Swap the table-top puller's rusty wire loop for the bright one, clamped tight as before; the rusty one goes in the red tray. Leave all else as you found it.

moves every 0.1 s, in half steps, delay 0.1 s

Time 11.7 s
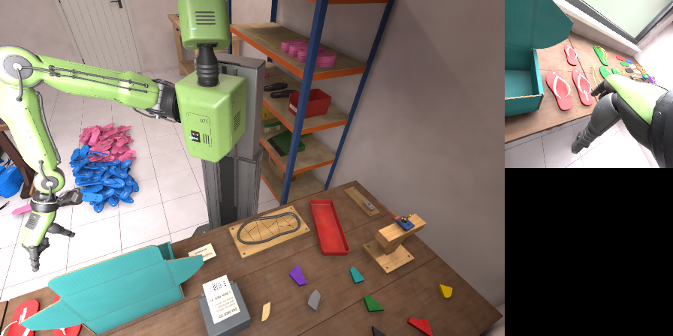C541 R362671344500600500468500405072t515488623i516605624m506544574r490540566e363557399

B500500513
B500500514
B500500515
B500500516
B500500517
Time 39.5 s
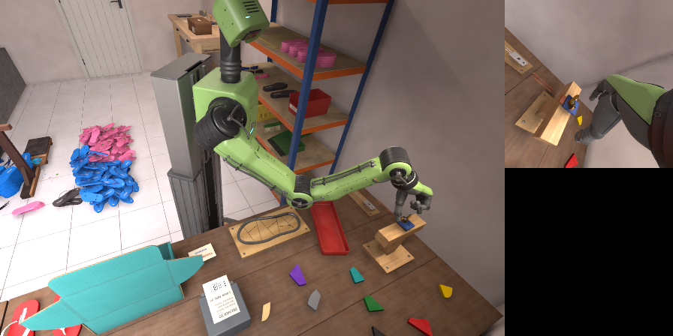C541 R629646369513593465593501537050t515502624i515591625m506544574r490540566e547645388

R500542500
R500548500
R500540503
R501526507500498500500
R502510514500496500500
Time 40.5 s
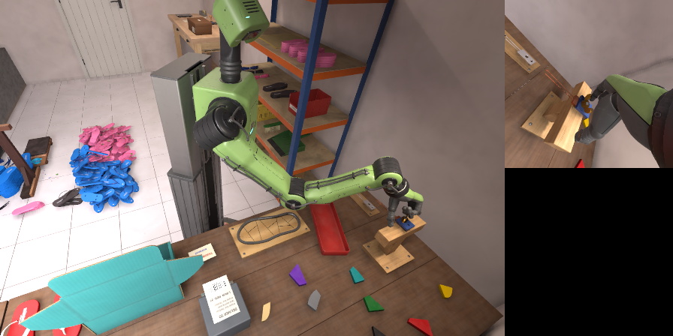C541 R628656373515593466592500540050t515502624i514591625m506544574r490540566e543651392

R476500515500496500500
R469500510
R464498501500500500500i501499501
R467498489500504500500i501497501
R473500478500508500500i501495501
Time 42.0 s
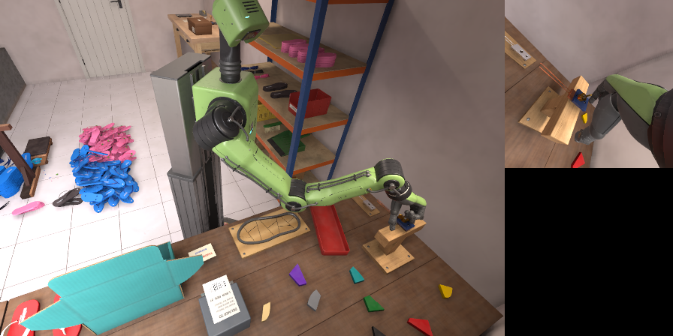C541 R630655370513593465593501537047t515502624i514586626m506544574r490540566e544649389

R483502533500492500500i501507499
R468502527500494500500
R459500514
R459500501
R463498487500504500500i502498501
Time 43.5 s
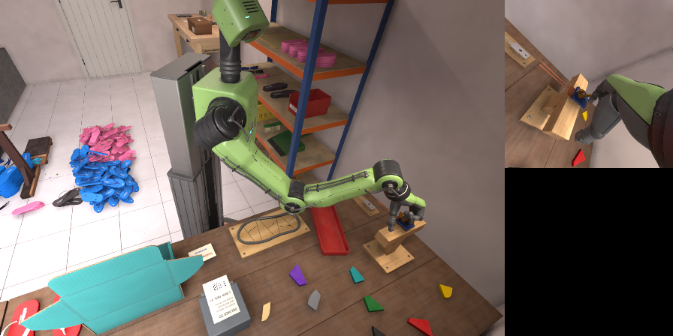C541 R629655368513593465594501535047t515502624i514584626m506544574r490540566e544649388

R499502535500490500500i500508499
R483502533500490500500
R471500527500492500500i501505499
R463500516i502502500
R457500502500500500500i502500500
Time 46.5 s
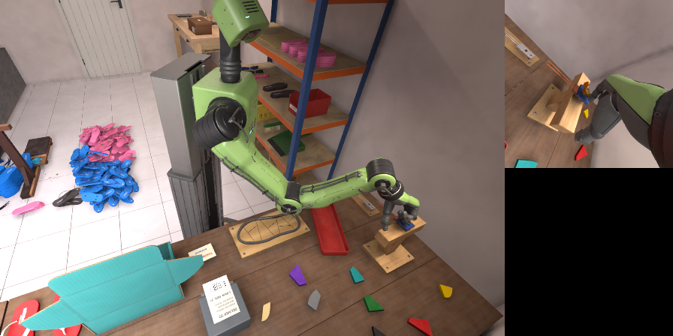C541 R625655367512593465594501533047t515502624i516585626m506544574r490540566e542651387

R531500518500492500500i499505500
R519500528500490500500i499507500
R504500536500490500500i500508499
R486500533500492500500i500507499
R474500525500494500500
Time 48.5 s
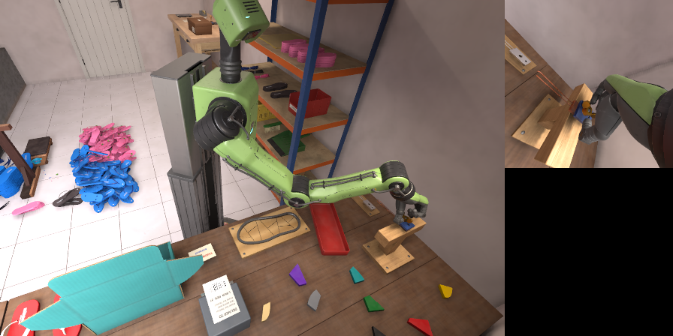C541 R635660374514593466592500540021t516521606i517570608m506544574r490540566e545648391

Rt500502499i500497499m500500499r500501499
Rt500502500i500501500m499500500r500500499
Ri500501500
Rr500500501
Rt501503500i501496500
Rt501505500
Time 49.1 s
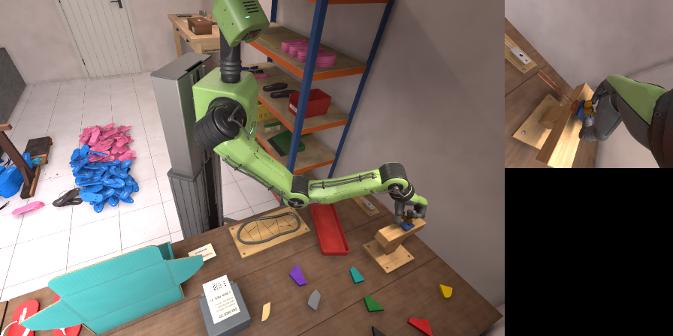C541 R636661374515593466592500540017t517524606i517570608m506543574r490540566e545648391

Ri500495500
Ri500495500
Ri500495500
Rt500501500i501495500
Rt500502500i501495500
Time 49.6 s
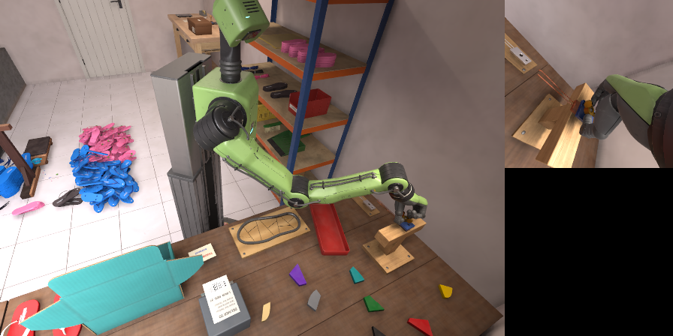C541 R636661374515593466592500540009t518529606i518562608m506543574r490540566e545648391

Rt500503500i501495500
Ri500500499
R500500500t500502499i500497498r500500499
Rt501505497i501494496m501500497r500500497
Rt500507496i501491496
Rt500506497i501492496m500500497r500500497
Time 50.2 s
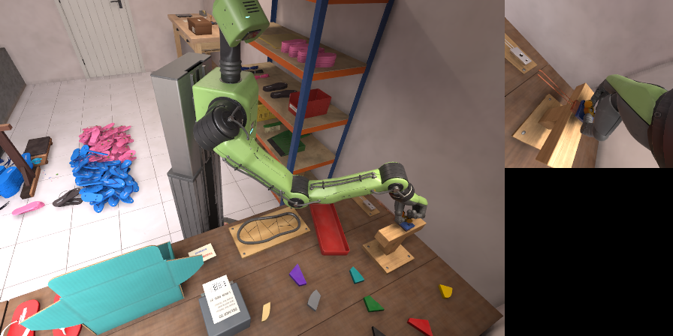C541 R636661374515593466592500540005t518531606i518560608m506543572r490541565e545648391

Rt500507497i501491496m500500497r500500497
R500496500m500500497
R500486500m500500497r500500497
R500474500i502491496m500500497r500500497
R495468497500502500500
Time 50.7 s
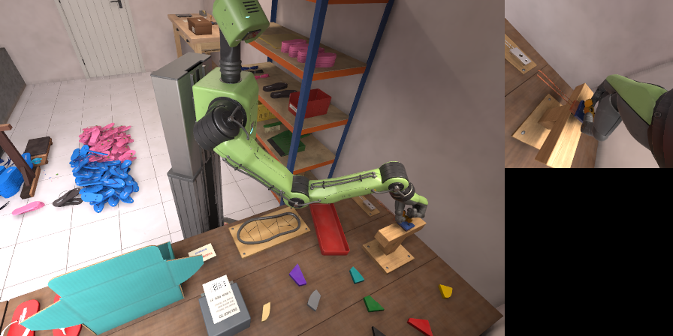C541 R636659374515593466592500540005t518532606i518560608m506544568r490541560e546647391

R488470492m500500497r500501497
R473480484500506500500
R457492474500508500500
R445506466498510501500i501491495m500501498r500501499
R441516461498512501500
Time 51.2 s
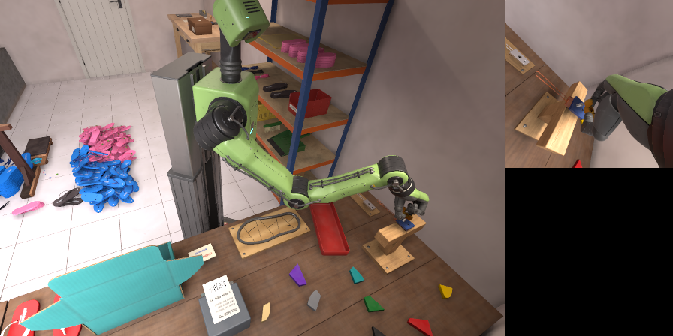C541 R628654369513593465593500536005t518532606i519560608m506544564r490542557e543650388

R453534469498510501500
R470552481500508500500
R488556492
R497550497501504502500
R499530498
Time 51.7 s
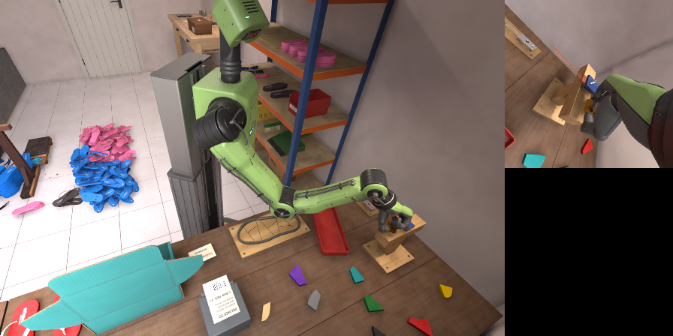C541 R620665364510593464596500529005t518533606i518560608m506545563r490542556e534659387

R499512498500500500500
hold
hold
Rt500503499i501495498
Rt500501500i500499500
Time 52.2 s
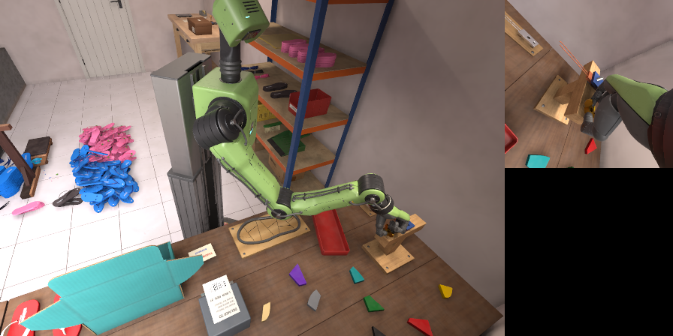C541 R620667364510593464596500528005t518532606i518560608m506545563r490542556e533659387

Rt500498500i500501500
Rt500497501i500503500
Rt500496500i500504500
Rt499492501i499510500m500499503r500499502
Rt497485501i497517500m500500506r500499505
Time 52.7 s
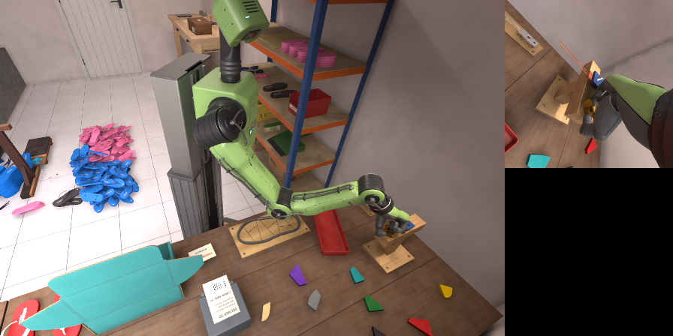C541 R619667364510593464596500528012t518528607i518564607m506544563r490542557e533659387

Rt496485500i497518499m500498507r500499505
Rt498491499i498514499m500500506r500499506
Rt501499499i499510499m500500505r500499505
R507500502t501502499i499507500m500501504
Rr500500502
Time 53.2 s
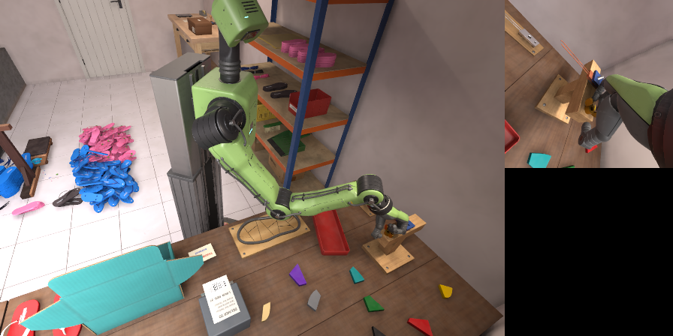C541 R619668364510593465596500528030t516516607i516579606m506544573r490540565e533659387

R507500502i499505501
hold
R506494500i499504501
R506478500497498503500i499504501
R508462501497496503500i499503501
R511452501497496503500
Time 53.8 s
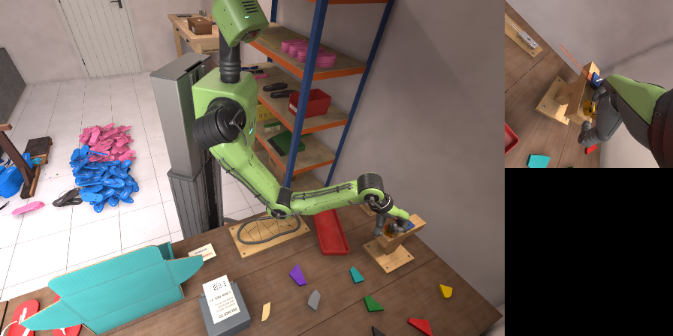C541 R620664364511593464596500529030t516517606i515581608m506544574r490540566e535658387

R520458504500494503500i500497500
R534474516500492503500i501495500
R549490524501490502500
R559498529501490502500
R553506528501492502500i500499500
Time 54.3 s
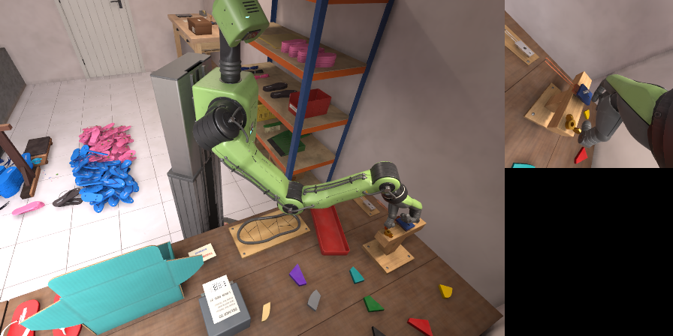C541 R629657368511593465593502536029t516517606i516577608m506544574r490540566e544649388

R539516522500492500500
R524528513
R511536507500496500500
R503532503
R500516503
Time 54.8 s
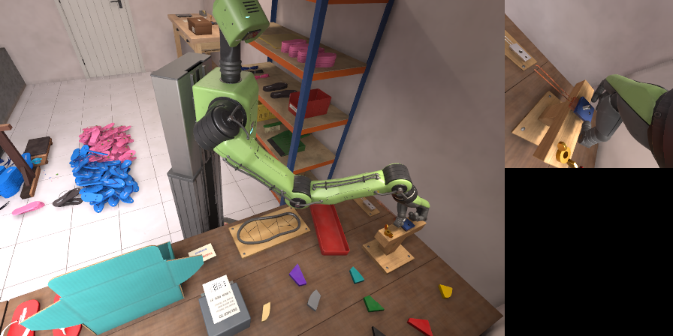C541 R636664372512593465591504540028t516517606i516577608m506544574r490540566e546647390

R498506501500500500500
R500500500
hold
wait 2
Rt501504500i501496500
Rt501505500i501495500
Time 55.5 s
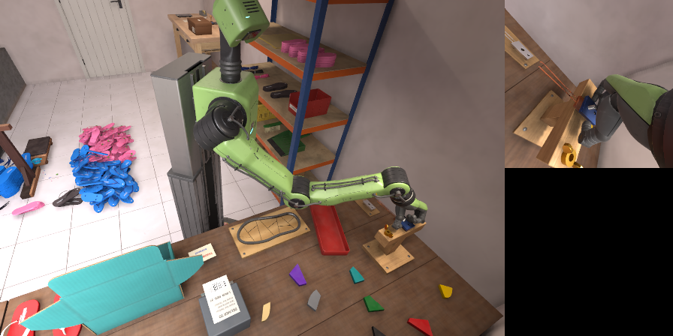C541 R636665372512593465591504540027t516518606i516576608m506544574r490540566e545647390

Ri501495500
Rt500503500i500495500
Rt500499500i500499500
Rt500500499i500497498m500500499
Rt500504498i501495497m500500497r500500497
Rt500507498i501493497
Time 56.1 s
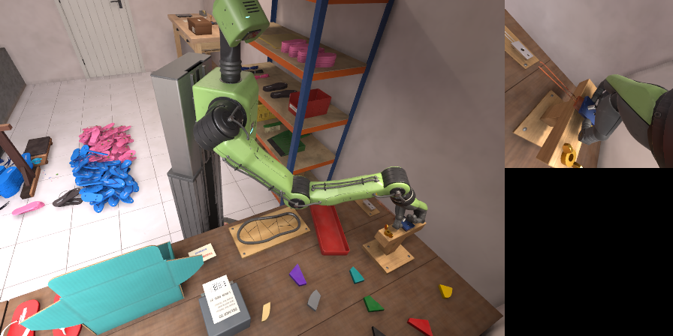C541 R636665372512593465591504540022t517520606i517571607m506544574r490540566e545647390

Rm500500497r500500497
Rt500507499i501492498m500500497r500500497
R500496500m500500497
R500488500i501492498m500500497r500500497
R500476500t501508498m500500497r500501497
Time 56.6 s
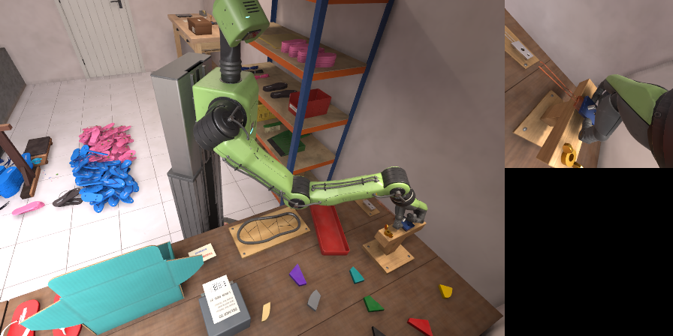C541 R636665372512593465591504540020t516522607i517570607m506544569r490541561e546647390

R498468501
R500464503500498500500m500500497r500501497
R503462503
R510464505500498500500
R525476511500498500500m500501498r500501499
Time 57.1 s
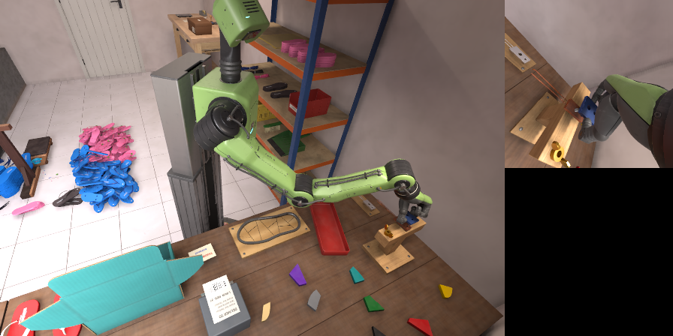C541 R637656372512593465591503541020t517522607i517570607m506544565r490542557e549643389

R540488519500496500500
R550498525500496500500
R556502526500496500500
R551512523500496500500
R541524520
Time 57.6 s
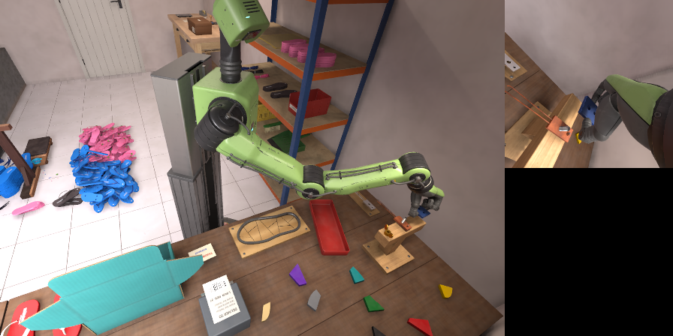C541 R649654377513593466589504545020t517522607i517570607m506545563r490543556e556631390

R526540515
R516550510499498498500
R507552505
R503544503
R498526501
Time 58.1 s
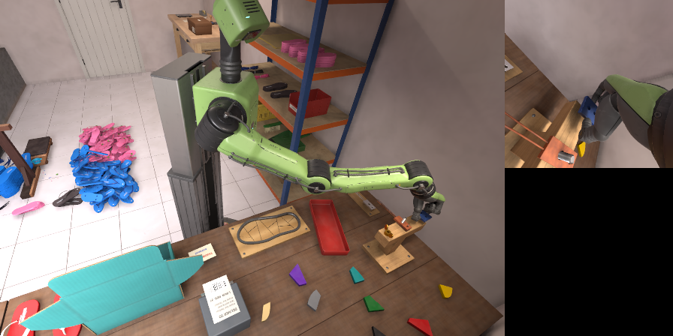C541 R654666380514593466589504546020t517522607i517570607m506545563r490543556e556631391

hold
R500502500
R500502500
hold
hold
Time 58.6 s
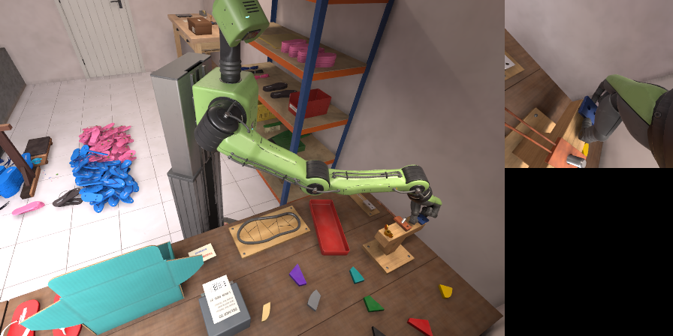C541 R654668380514593466589504546020t517522606i517570608m506545563r490543556e556631391

Rt500504499i501496499
Rt500500501i500499500
Rt500498500i500501500
R500502500t500497500i500502499
Rt498496500i499503499
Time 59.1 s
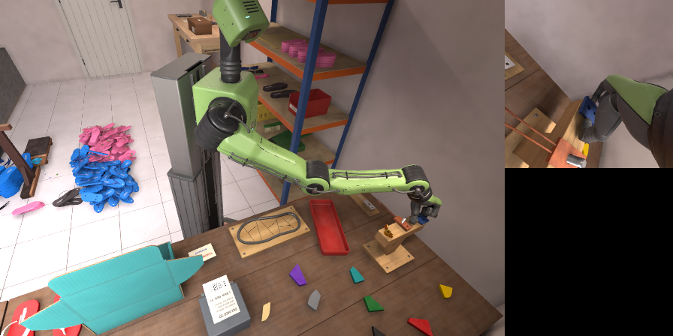C541 R654668380514593466589504546023t516521606i517572608m506545563r490543556e556631391

hold
Rt499497501i500502500
hold
R500488500t501498500
R497466500
R490450498t501500500m500499503r500499503
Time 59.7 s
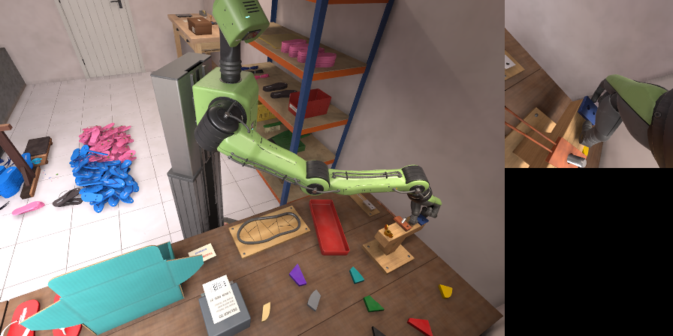C541 R654666380514593466589504546028t515517607i517575607m506545563r490543556e556631391

R478450495t501501500m500499506r500499505
R476464494r500499505
R488484495t500501500m500500506r500499506
Rm500500506r500499505
Rr500499504
